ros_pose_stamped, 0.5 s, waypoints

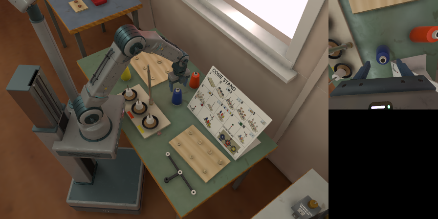R 466 295 144, -1 1 -100, 87 50 0, 76. Base. Camera 444 -636 1236, -4 58 -82, 100 6 0
pose: {position: {x: 0.4665, y: 0.2947, z: 0.1436}, orientation: {x: -0.501, y: -0.866, z: -0.004, w: 0.005}}
gripper: {position: 0.0761}
base: {forward: 0.0000, left: 0.0000, turn_left: 0.000}

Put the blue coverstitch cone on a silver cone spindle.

pose: {position: {x: 0.4661, y: 0.2941, z: 0.0815}, orientation: {x: -0.501, y: -0.865, z: -0.004, w: 0.005}}
base: {forward: 0.0001, left: 0.0000, turn_left: 0.000}
